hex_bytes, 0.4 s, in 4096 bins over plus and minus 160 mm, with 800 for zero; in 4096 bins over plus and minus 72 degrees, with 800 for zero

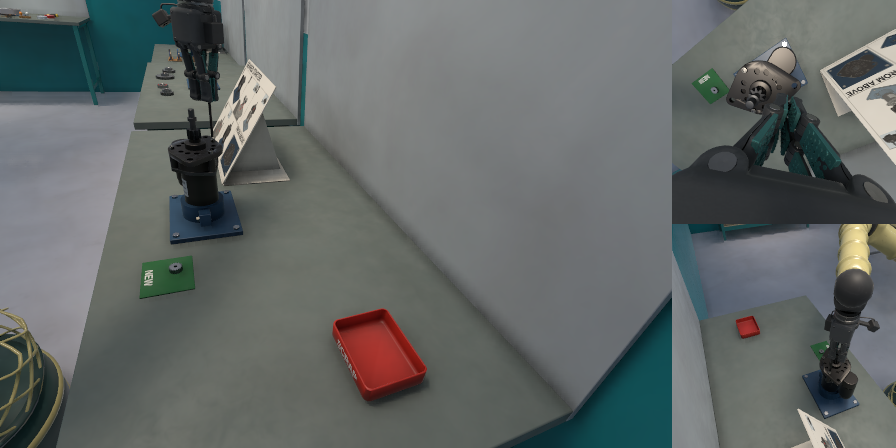R -259 185 765, -1 100 -1, 43 1 90, 4. Base. Camera 464, 5 53 84, 100 -9 0

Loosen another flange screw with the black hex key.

7537F87CC7FF804990FFF800800800
